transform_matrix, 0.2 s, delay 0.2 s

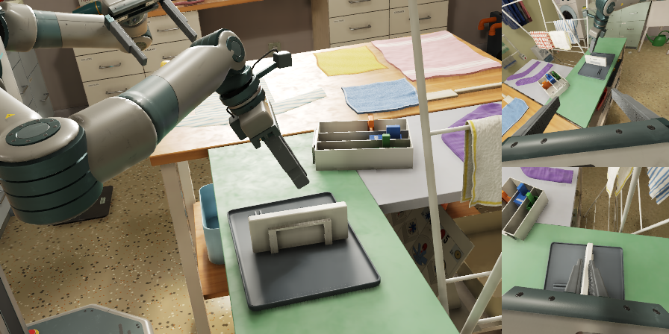R 587 -465 140, 41 -11 -90, -25 -97 0, 15. L 472 -22 290, 35 -70 -62, -92 -37 -10, 128. Camera 281 -1240 627, 24 84 -48, 94 -33 -11
right matrix: 0.876 -0.247 0.415 0.587 -0.221 -0.969 -0.109 -0.465 0.429 0.004 -0.903 0.140; gripper: 0.015
left matrix: 0.158 -0.925 0.346 0.472 -0.610 -0.367 -0.702 -0.022 0.776 -0.100 -0.622 0.290; gripper: 0.128

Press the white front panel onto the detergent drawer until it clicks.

right matrix: 0.881 -0.238 0.408 0.572 -0.216 -0.971 -0.101 -0.475 0.420 0.001 -0.907 0.132
left matrix: 0.158 -0.924 0.347 0.472 -0.610 -0.368 -0.702 -0.022 0.777 -0.101 -0.621 0.289
